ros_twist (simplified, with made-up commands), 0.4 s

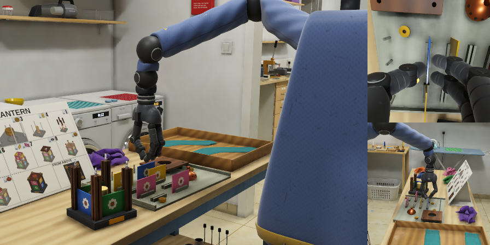R 750 -169 101, 0 -1 -100, -100 2 0, 7, tips 0 -16 176, 15 14 178, -15 14 179. Camera -243 975 506, 58 -79 -19, -80 -59 2

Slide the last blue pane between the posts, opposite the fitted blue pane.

twist: {linear: {x: 0.001, y: 0.003, z: -0.063}, angular: {x: 0.01, y: 0.00, z: 0.00}}
gripper: {position: 0.013}
thumb: {thumb_x: 0.000, thumb_y: -0.008, thumb_z: 0.000}
index: {index_x: 0.000, index_y: 0.006, index_z: 0.000}
middle: {middle_x: 0.000, middle_y: 0.007, middle_z: -0.002}
